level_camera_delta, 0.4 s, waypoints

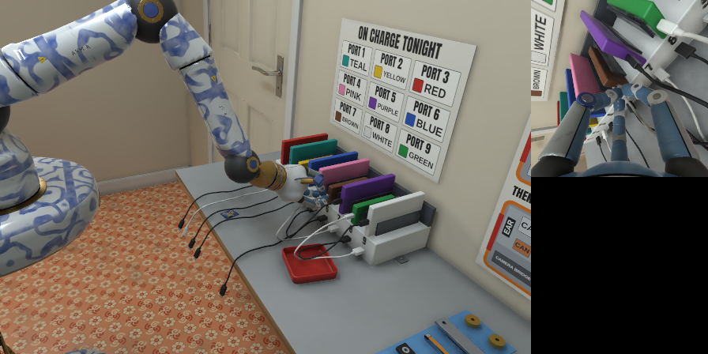R 154 491 831, 75 50 43, -44 87 -24, 1, tips 0 -3 145, 11 5 146, -9 5 147. Base. Camera 1367, 2 47 88, 100 -4 0

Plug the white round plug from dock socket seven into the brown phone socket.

R506500504500500500504t500509494i480491488m522490486 B500500500
